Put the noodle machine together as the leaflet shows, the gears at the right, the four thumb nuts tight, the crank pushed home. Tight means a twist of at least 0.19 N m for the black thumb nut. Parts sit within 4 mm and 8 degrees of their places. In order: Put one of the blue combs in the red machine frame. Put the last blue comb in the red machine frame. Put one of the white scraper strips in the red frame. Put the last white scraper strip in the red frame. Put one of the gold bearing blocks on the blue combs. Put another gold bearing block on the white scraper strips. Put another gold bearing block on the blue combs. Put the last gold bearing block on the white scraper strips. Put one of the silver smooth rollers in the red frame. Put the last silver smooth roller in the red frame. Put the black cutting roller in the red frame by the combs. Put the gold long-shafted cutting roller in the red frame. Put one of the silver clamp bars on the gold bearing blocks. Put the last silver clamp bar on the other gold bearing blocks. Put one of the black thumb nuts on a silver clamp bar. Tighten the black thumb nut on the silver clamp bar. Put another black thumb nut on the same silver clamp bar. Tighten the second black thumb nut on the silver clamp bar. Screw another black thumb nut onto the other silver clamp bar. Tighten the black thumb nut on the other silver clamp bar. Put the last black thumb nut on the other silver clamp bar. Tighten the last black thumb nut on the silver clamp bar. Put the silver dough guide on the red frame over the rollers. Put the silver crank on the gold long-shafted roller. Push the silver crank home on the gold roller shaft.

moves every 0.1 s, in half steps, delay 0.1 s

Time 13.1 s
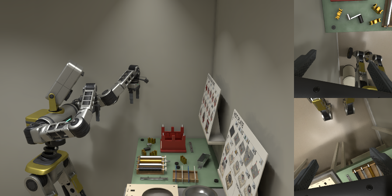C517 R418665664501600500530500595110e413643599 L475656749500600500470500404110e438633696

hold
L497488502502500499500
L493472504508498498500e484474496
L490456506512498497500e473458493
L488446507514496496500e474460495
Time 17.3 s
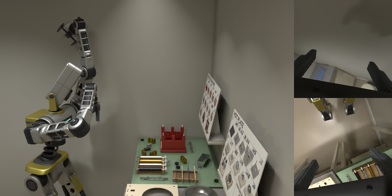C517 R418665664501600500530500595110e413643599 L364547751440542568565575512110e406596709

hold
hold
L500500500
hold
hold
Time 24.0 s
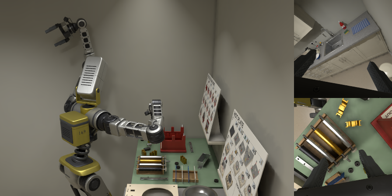C517 R514698681500600500560500580066e507659611 L345547733411542480521575563110e401596751

R597532420499556498494
R598532422499558498500
R598532422499558498494
R598532422499556498500
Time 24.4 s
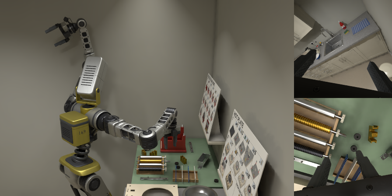C517 R534705663500600500588500547054e499662602 L345547733411542480521575563110e401596751

R596530423499556498495
R589528430499552498500
R575524443501542497500
R553516461501530497500
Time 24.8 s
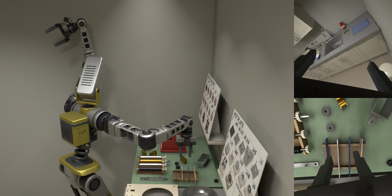C517 R554711646499600500600501506043e498662601 L345547733411542480521575563110e401596751

R535510477499518498500
R518504491499508498500
hold
hold
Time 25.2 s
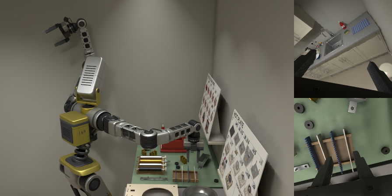C517 R562714640500600500599500490043e500662603 L345547733411542480521575563110e401596751

R501500502
R501502502500500500495
R497506502
R491514501500500500485
R482526501
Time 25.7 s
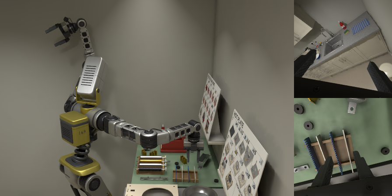C517 R562715640500600500599500490043e500662603 L345547733411542480521575563110e401596751

R476538503501500502479
R478544502
R483544503
R491542501
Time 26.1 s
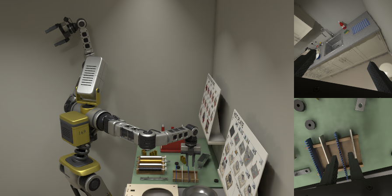C517 R558722641500600500600500490022e498662601 L345547733411542480521575563110e401596751

R497538499
R500528500
R498516501
R498508501
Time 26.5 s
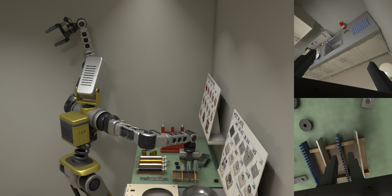C517 R557730641500600500600500490022e498662601 L345547733411542480521575563110e401596751

R500502500
hold
hold
R500500500500498500478
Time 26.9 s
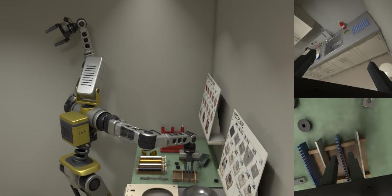C517 R557731641500600500600500490022e498662601 L345547733411542480521575563110e401596751

hold
R500500500
hold
hold
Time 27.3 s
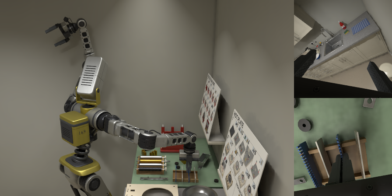C517 R557731641500600500600500491002e498662601 L345547733411542480521575563110e401596751

hold
R500494500
R500484500
R499470503
R496460509
R487454524
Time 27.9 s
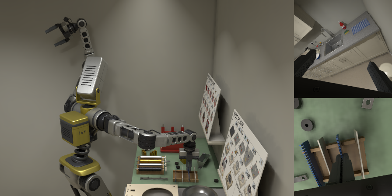C517 R557728641500600500600500491002e497662601 L345547733411542480521575563110e401596751

R479452546500500500500
R470458574502500499500
R464466594503498501500
R458472605503498501500
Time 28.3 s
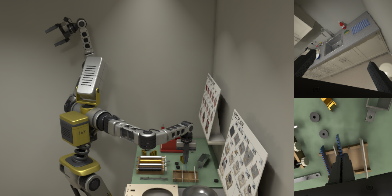C517 R552718651501600501600499491002e499662602 L345547733411542480521575563110e401596751

R457474610503498501500
R457474615503498501500
R459476614503498501500e544496562
R459476614e541492568 Le500500500
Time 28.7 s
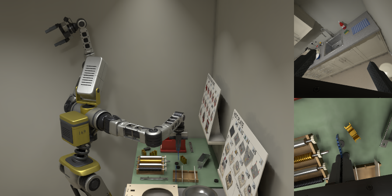C517 R543712676501600503600500492002e507663612 L345547733411542480521575563110e401596751

R459478614503500501500e539492577
R463478613504498500500
R473480614504498500500
R489488617504498500500
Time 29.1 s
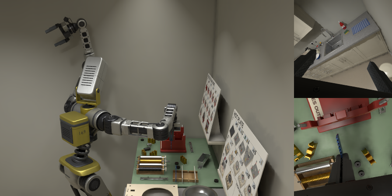C517 R534706701501600505600499493002e516661629 L345547733411542480521575563110e401596751

R502494618504498500500
R512498617
R517504609504498500500
R516512588
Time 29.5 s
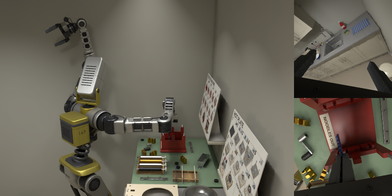C517 R534704727500600507600500494002e521660653 L345547733411542480521575563110e401596751

R512516563
R509516534502500499500
R506514513
hold
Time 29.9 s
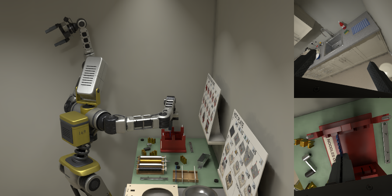C517 R537707742500600508600500495002e520661668 L345547733411542480521575563110e401596751

R500502500
hold
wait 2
R500504500
R497506499
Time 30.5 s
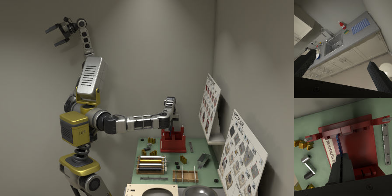C517 R537708743501600509600500495002e520661668 L345547733411542480521575563110e401596751

R497508499500498500500
R499510498
R499512498
R499510498
